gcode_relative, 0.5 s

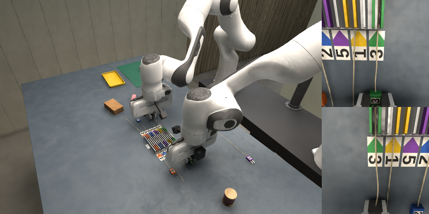R 684 -147 18, 0 0 -100, 100 7 0, 0. L 663 135 18, 0 0 -100, -100 -9 0, 15. Camera 997 544 642, -37 -71 -60, -89 46 0

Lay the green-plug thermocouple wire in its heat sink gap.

T1 G91 G1 X0.0 Y0.0 Z0.0 A0.0 B0.0 C0.0 S26.0
T2 G91 G1 X-0.3 Y-0.5 Z-0.1 A0.0 B0.0 C0.0 S0.0
